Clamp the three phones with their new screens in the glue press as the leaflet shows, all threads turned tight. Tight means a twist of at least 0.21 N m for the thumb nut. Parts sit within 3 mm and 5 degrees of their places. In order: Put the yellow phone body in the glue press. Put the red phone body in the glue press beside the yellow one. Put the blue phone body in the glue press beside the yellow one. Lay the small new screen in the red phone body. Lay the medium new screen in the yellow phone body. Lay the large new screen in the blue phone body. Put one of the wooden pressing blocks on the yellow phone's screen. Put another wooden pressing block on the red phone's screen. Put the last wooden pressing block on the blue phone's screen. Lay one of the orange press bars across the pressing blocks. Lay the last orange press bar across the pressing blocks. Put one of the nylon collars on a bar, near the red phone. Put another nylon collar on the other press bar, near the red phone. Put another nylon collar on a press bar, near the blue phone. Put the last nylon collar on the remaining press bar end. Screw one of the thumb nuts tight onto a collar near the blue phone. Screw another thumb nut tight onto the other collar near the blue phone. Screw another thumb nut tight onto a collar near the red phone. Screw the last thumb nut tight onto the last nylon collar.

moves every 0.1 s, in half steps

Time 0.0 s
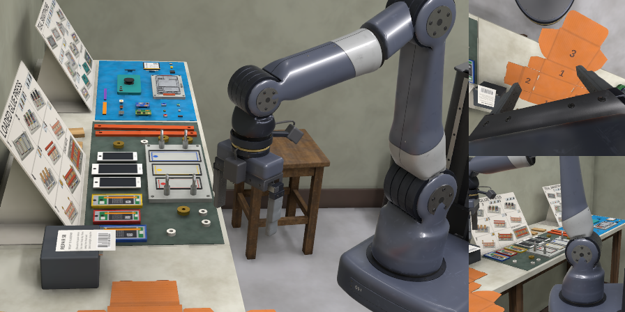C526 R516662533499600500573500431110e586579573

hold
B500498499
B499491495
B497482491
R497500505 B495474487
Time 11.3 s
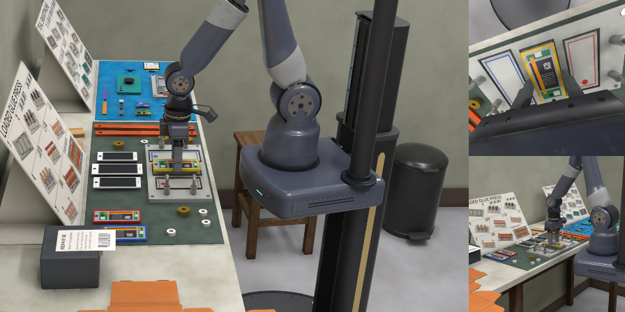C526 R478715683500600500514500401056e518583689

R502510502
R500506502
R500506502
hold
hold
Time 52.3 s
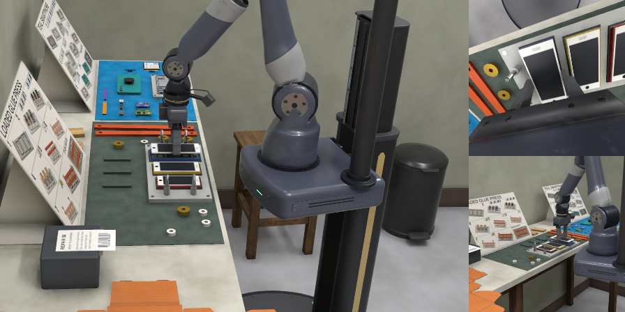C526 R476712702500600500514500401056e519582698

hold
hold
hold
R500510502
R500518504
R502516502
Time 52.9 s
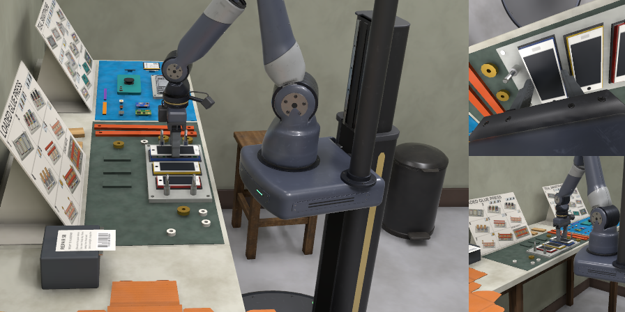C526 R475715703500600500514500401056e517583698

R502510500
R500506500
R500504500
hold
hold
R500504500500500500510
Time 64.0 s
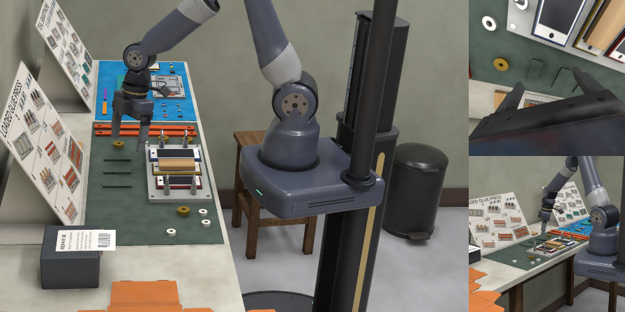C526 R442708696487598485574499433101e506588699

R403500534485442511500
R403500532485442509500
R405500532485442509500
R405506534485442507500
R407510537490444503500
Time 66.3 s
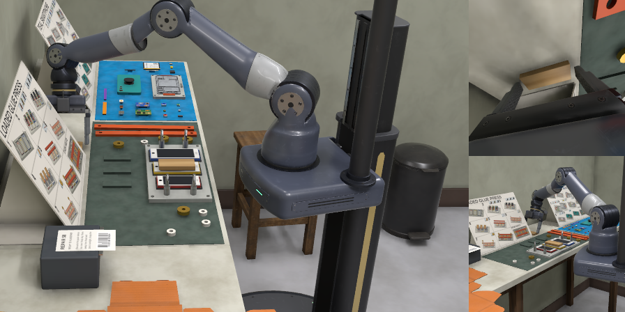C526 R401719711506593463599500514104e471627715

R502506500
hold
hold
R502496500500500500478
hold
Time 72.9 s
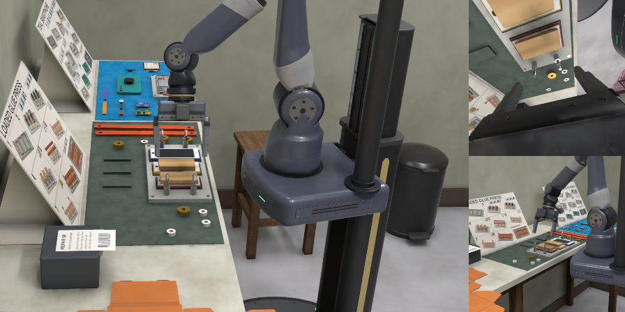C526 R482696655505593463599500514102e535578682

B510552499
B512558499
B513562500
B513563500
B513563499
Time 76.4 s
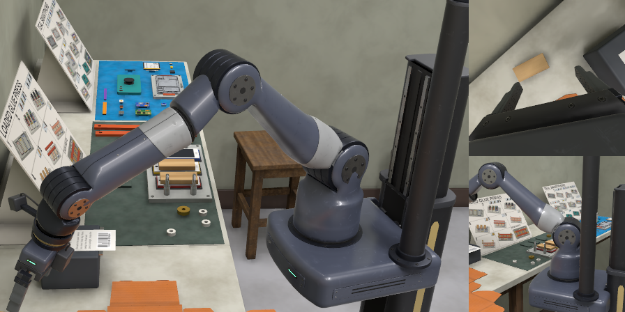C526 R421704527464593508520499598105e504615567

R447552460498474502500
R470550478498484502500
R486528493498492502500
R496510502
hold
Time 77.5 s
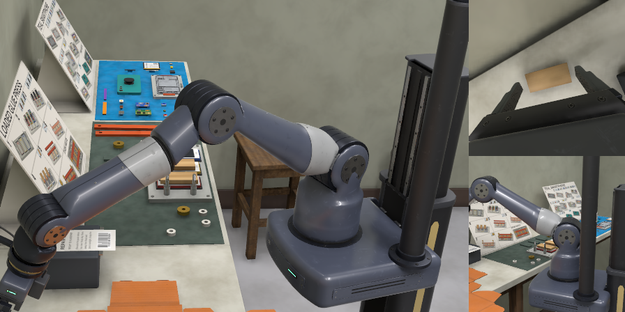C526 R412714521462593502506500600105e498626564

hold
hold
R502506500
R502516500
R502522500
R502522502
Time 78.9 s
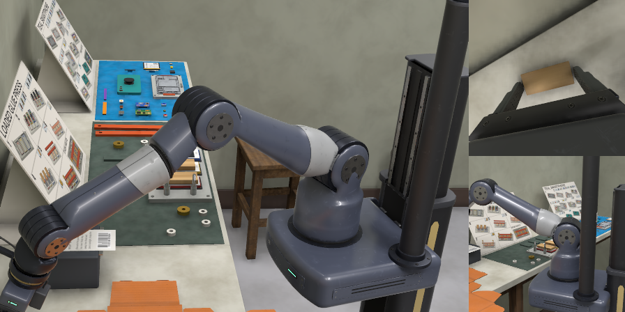C526 R413720521462593502506500600095e497629563

hold
hold
hold
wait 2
R502484502
R502464504
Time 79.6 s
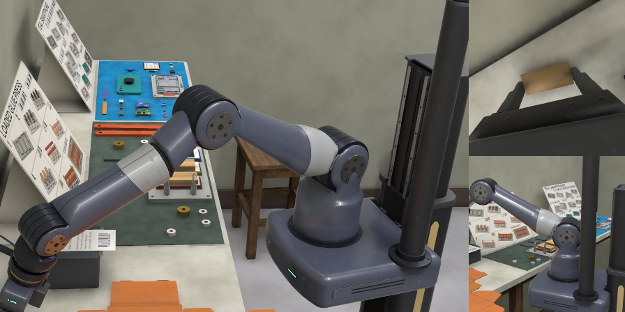C526 R412717521462593502506500600091e497629563

R505438512500502500500
R510422527500506500500
R518420554500512500500
R526434578500516498500
R531452593500518498500
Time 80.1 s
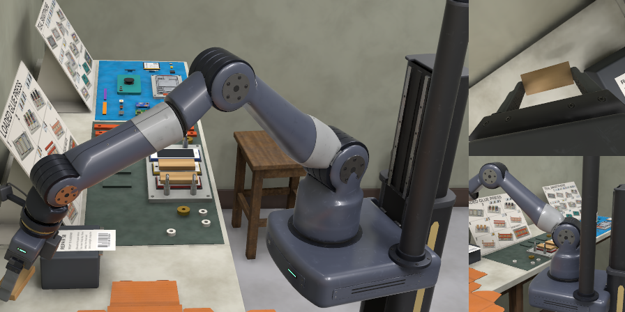C526 R417699534463593506516500599091e503613571

R534466601500522500500
R536476605500524500500
R538482607500524500500
R536490605502522500500
R538494607502522500500
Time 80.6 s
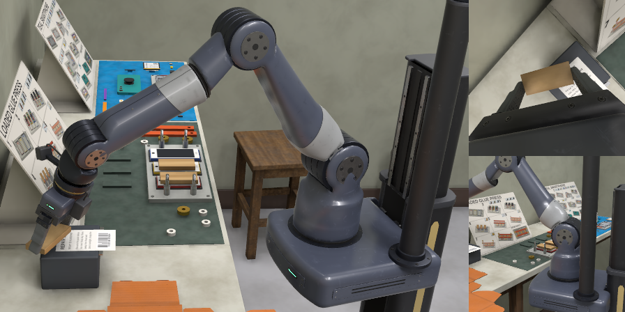C526 R426695563465593513536500593091e512598584

R538496609500524498500
R538498607500524498500
R538502607500522500500
R538504605502522500500
R538504605502524500500
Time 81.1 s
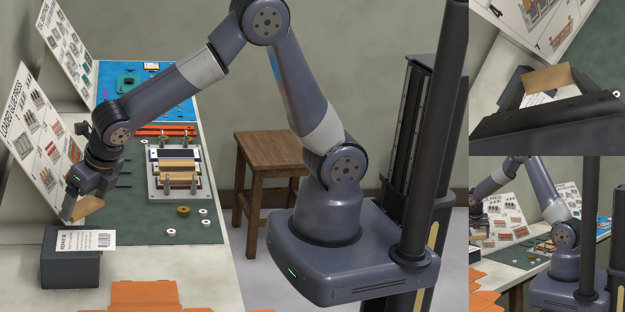C526 R437695592469593521556500583091e519590597

R538506605500524500500
R538506607500524500500
R536506605502522500500
R538508603502522498500
R538508603500522500500
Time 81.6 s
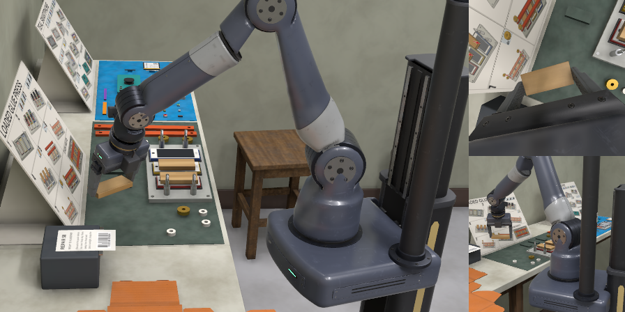C526 R447698621474593527573500569091e523587607

R538510607500524500500
R538510607500524500500
R538512605502524500500
R538510603502522500500
R538512605500522498500
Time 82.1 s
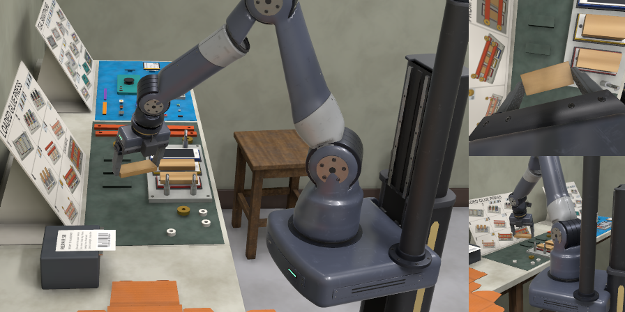C526 R456700648480593532585500553091e525586618

R538512603500522500500
R536512603502524500500
R538514603502524500500
R536514601500522500500
R538514603500522500500
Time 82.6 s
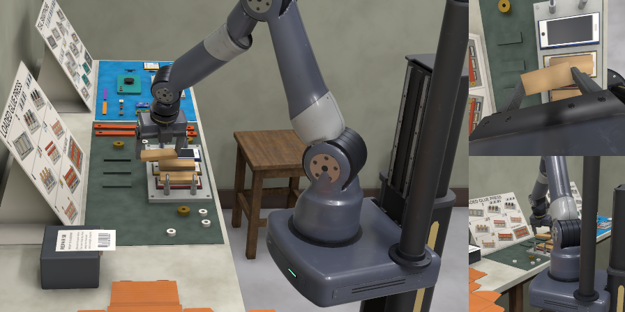C526 R467705680488593535595501531091e525589631

R538516603502522500500
R535518597502522500500
R530520585502520498500
R523518566502514498500
R513510535500508500500
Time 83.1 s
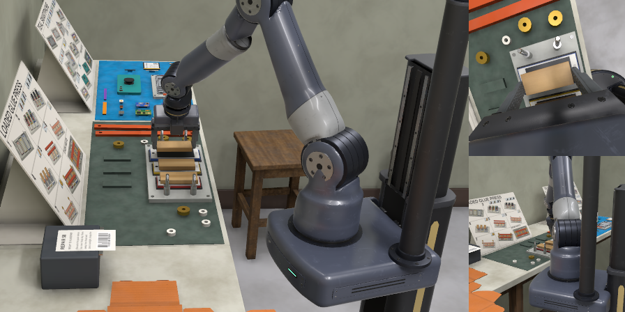C526 R475710702495593537599500514091e523594644

hold
hold
hold
hold
hold
R500500496
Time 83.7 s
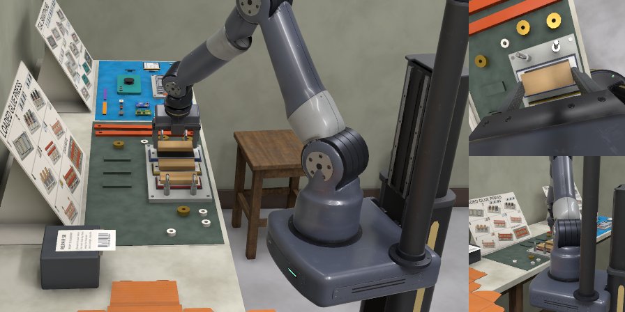C526 R475710703495593537599500514091e523595645

hold
hold
hold
R502508500
R502516502
R502516502
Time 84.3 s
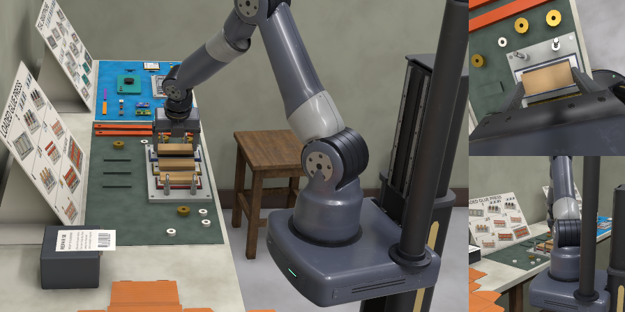C526 R475713703495593537599500514091e522595645

R500512500
R500508498
hold
hold
R502500498500500500511
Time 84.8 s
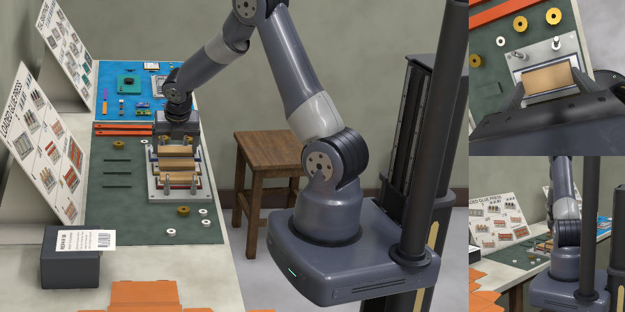C526 R475714703495593537599500514091e521596646

hold
hold
hold
R500486500
R500466500
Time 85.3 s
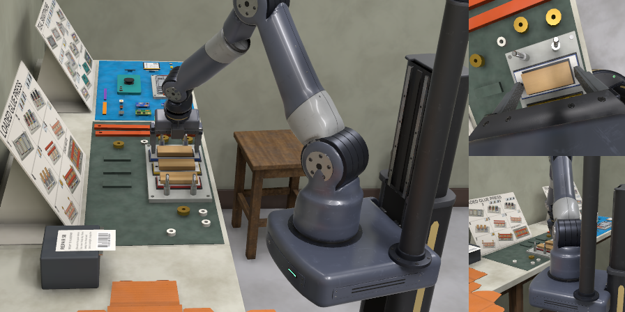C526 R475712703495593537599500514102e522596646

R500446500
R500432500
R502430500
R502442500
R500464500
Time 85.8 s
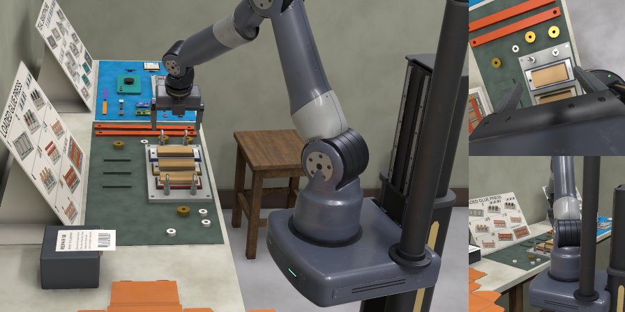C526 R475696703495593537599500514102e529589640

R500482498
R500496498
hold
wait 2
B500499500
B499493500
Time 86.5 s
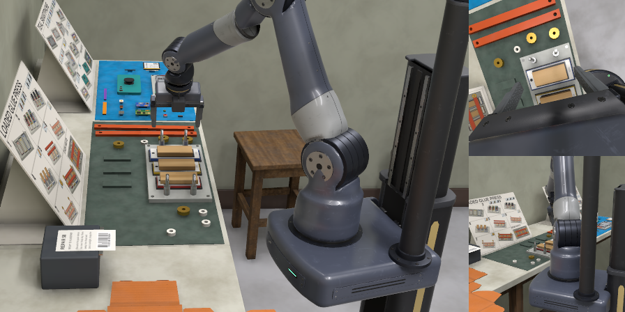C526 R475695703495593537599500514102e530589639

B497483500
B494470500
B492459500
B490451500
B489445500
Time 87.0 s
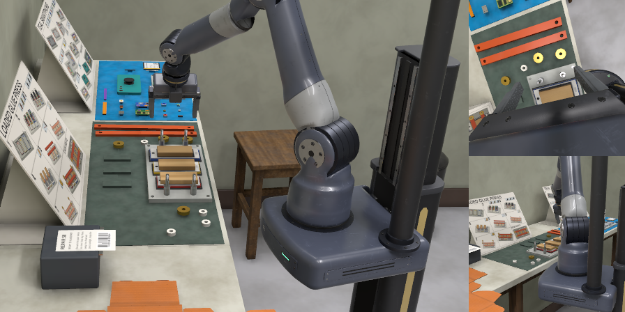C526 R472695720495593537599500514102e527589657

B488440500
B488437501
B488440501
B489443500
B490450500
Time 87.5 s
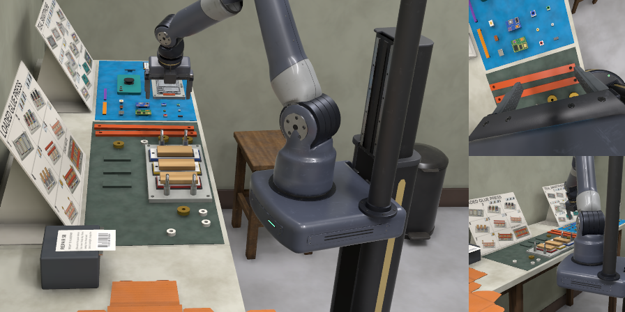C526 R466695754495593537599500514102e520589690

B492457500
B494469500
B496480500
hold
hold
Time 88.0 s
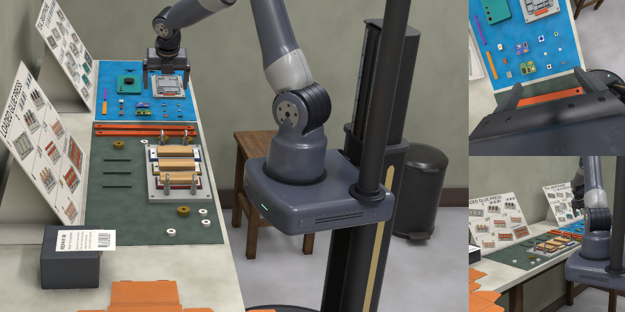C526 R463695769495593537599500514102e518589705

hold
hold
hold
hold
hold
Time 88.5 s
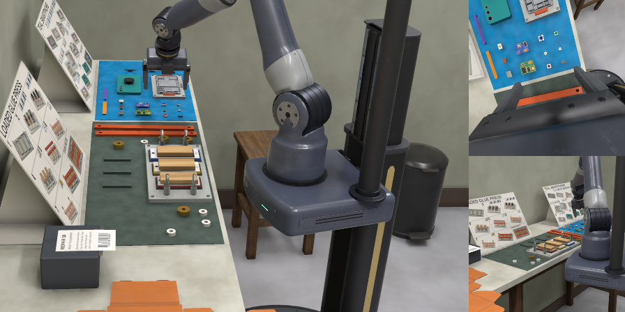C526 R463695768495593537599500514102e518589705

R505500490494524500500
R507504483488548501500
R506510478484558501500
R506516478484560503460
R504520476484560505460
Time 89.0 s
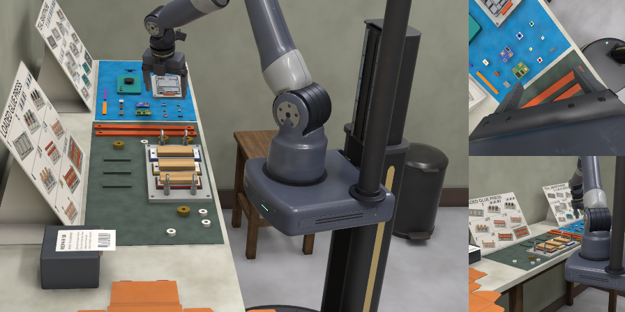C526 R464697764507596526596501473099e514591707

R504520476485560507460
R504520476485558507460
R504520478485558509460
R502522478487560511461
R502522478489562513500
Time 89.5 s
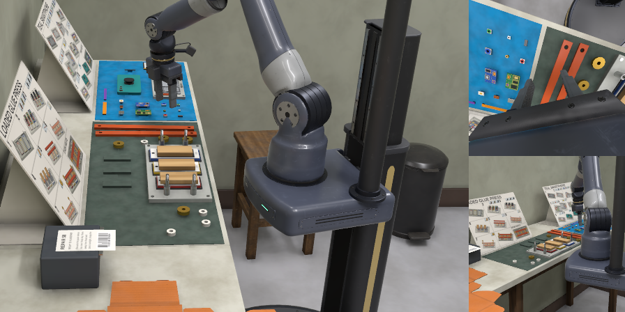C526 R465704757507600505561500421049e512594711

R500524478491562513500
R500524480495560514500
R502528480497560510500
R501530482500554504500
R501522488500532500500
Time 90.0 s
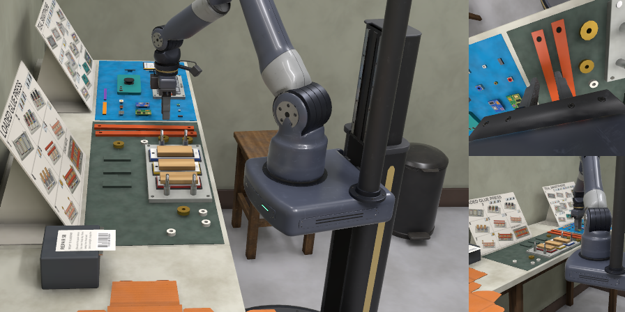C526 R465712752500600500513500401033e512595712

R500506496500510500500
hold
hold
R480502496
R458508495
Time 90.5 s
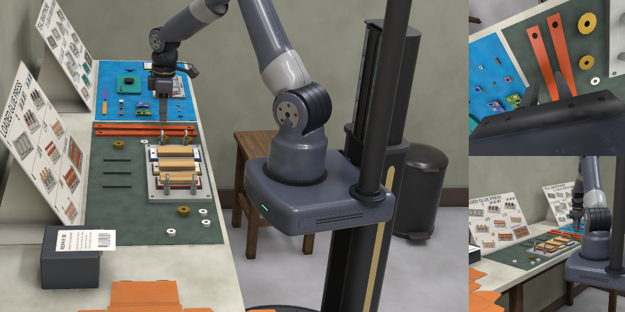C526 R462712752500600500511500401033e510596712

R448512492
R446514492
R456520495500500500500
R472524496
R486522497
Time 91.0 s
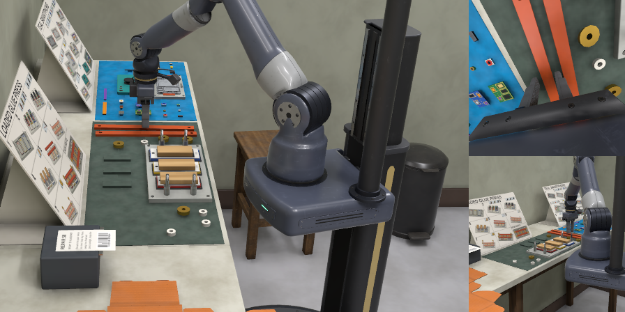C526 R450718750500600500511500401033e502603714

R496518498
R502512500
hold
R502500500
R500500498500500500479
hold
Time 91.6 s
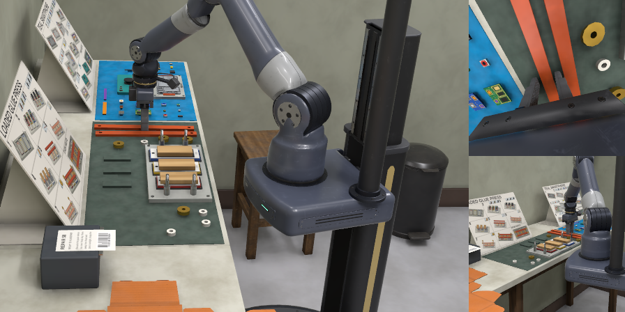C526 R450720750500600500511500401032e500604714

hold
R502498500
hold
hold
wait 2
R500482498
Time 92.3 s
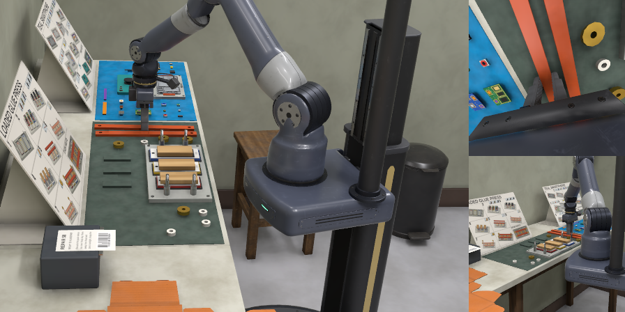C526 R450720750500600500511500401021e500604714

R502466496500498500500
R512452479500486500500
R525444458500470500500
R535442439500456500500
R542448425500448500500
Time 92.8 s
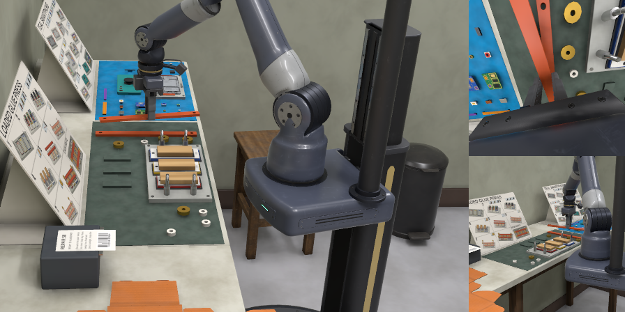C526 R456706740500600500536500407021e508594706

R544458419500444500500
R546468419498442500500
R546476419498442500500
R544484419498444500500
R545490417498442500500
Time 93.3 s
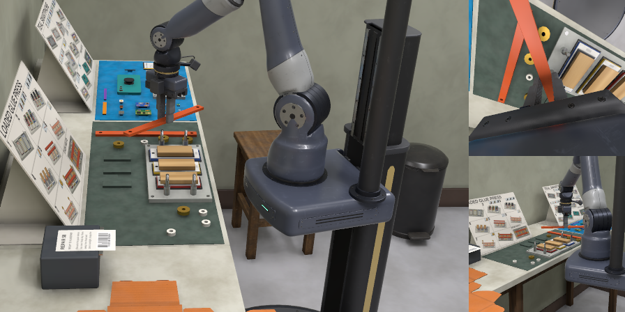C526 R469700717500600500580500440021e522583692

R544494419500444500500
R547496417500442500500
R546500419498442498500
R544502421498444498500
R542504421498444500500
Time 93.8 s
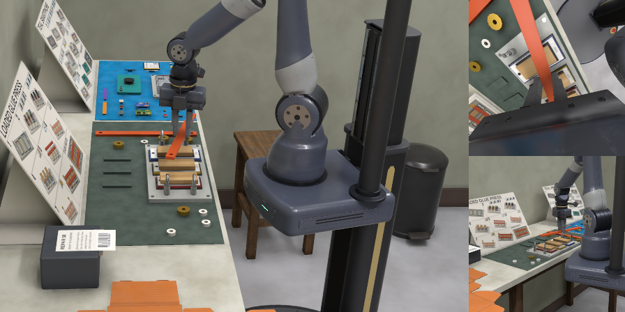C526 R481700695500600500600500491021e534579681

R537506433498452500500
R530506448498464500500
R516504471500480500500
hold
hold
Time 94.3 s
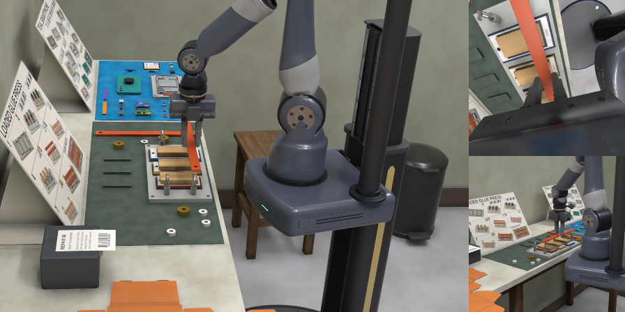C526 R486701685500600500599500514021e539578678

hold
hold
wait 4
R498508500
R496514498
R498512498
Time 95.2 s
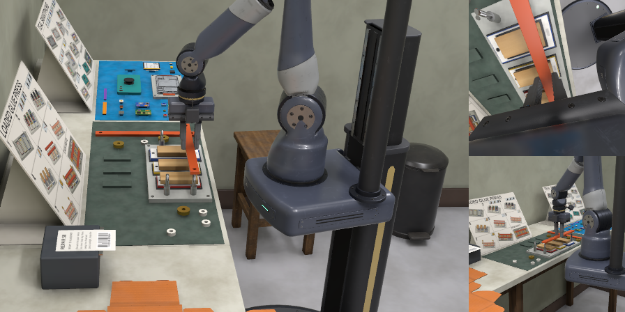C526 R486703685500600500599500514021e537578678

R500508500
R500508500
R500508500
hold
hold
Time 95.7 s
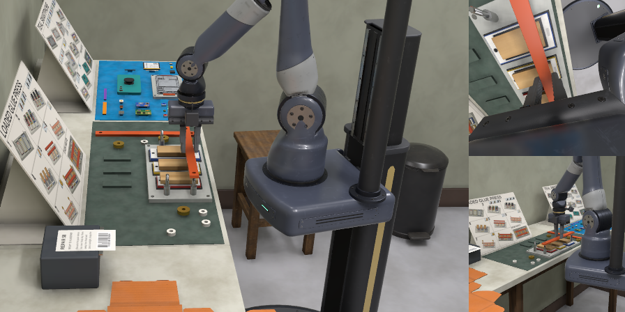C526 R486705685500600500599500514021e534578678

hold
R502518500
R502536500
R500534500
R500518500
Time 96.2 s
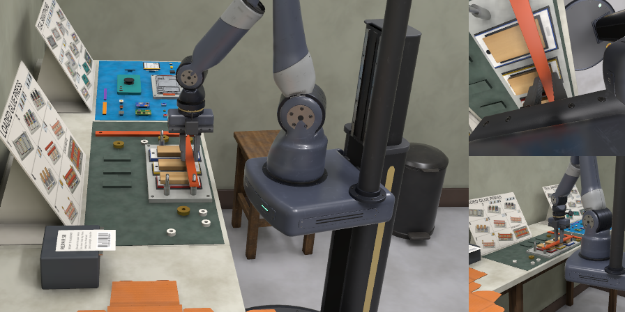C526 R486711685500600500599500514021e528580679

R500506500
R500502500
R500500500
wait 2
R500500500498500500510
R500500500500500500509
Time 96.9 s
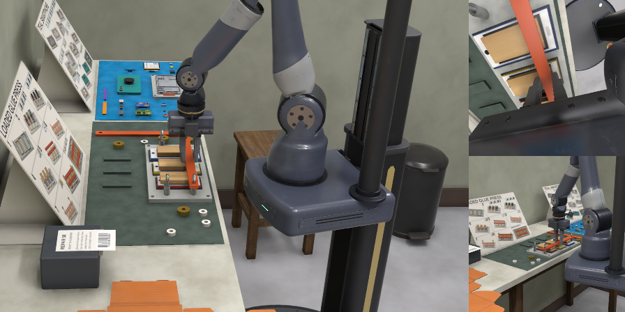C526 R486712685500600500599500514025e527580679

hold
hold
R500490500
R500478500
R497472512498508500500
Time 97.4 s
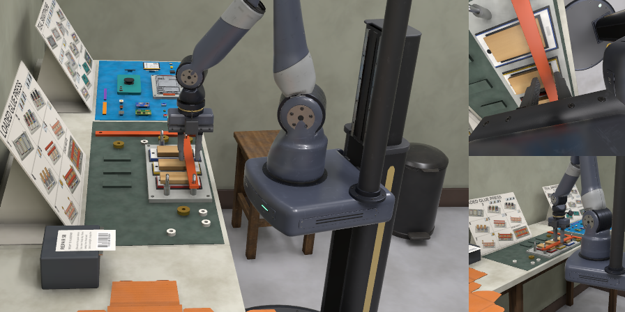C526 R486710685500600501599500514030e529580679

R492476529500522500500
R484480551500540500504
R478480571500556500500
R475480584500566500500
R473480588502570500500
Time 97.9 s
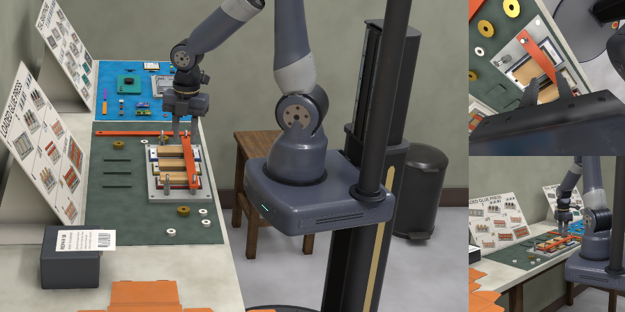C526 R481704700500600499596500473034e531580683

R471484590502572500500
R471490588502570500500
R471498588500570500500
R471508588500572500500
R473520586502570500500
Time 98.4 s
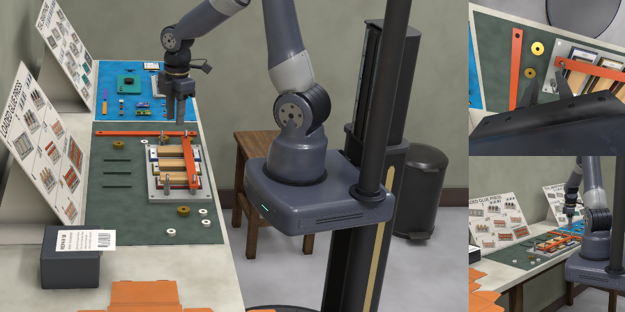C526 R473702725500600499557499418034e523583694

R473532584502566498500
R479540569502554498500
R484542549502540500500
R492532529502526502500
R497514512
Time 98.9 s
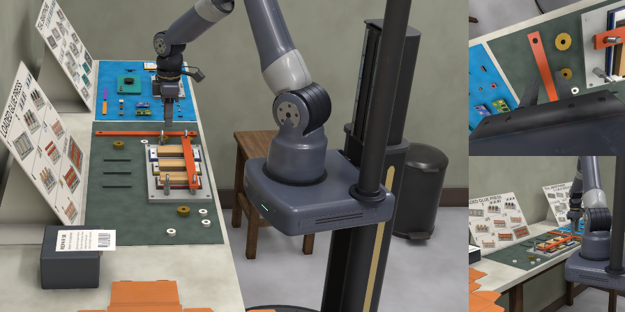C526 R468712742500600500514500401034e513592707

hold
hold
hold
hold
R500498496
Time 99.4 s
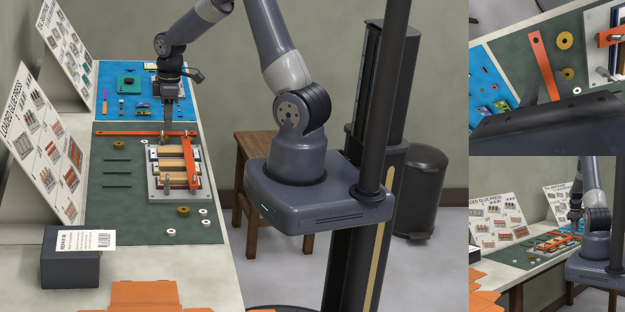C526 R467712742500600500514500401034e513592707

hold
R502500498
R502500500
hold
R498500500
R480504496
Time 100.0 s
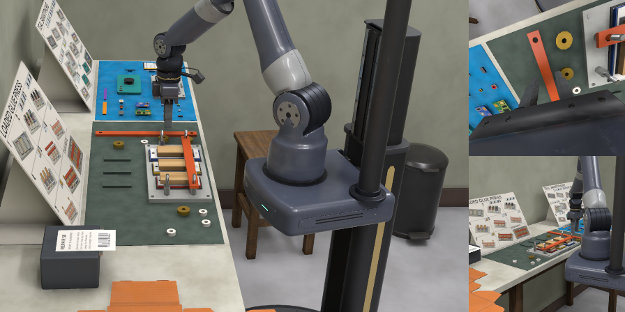C526 R467712742500600500514500401034e513592707

R460508495
R446512494
R444514494
R456518495500500500500
R472522496
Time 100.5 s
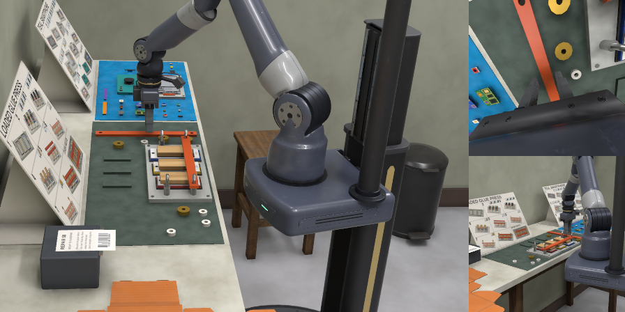C526 R454717740500600500514500401034e504598708

R488522499
R498520500
R500512498
R500504498
hold
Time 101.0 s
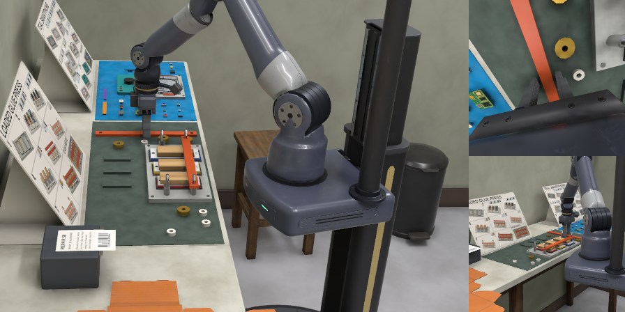C526 R453720740500600500514500401034e501600709

R502500500500500500478
hold
hold
hold
hold
hold
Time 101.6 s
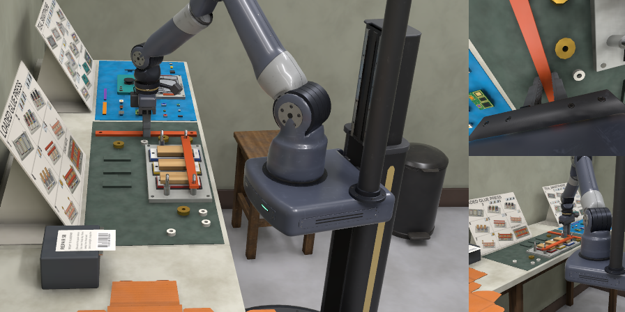C526 R453720740500600500514500401021e501600709

R502484500
R502466496500498500500
R506448480500484500500
R511438461500470500500
R516440443500458500500
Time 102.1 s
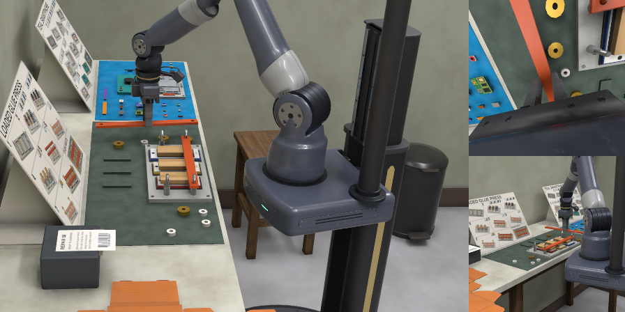C526 R454709734500600500529500404021e507595704

R521446431500448500500
R524458430498444500500
R524468430498444500500
R522478429500444500500
R522484429500446500500
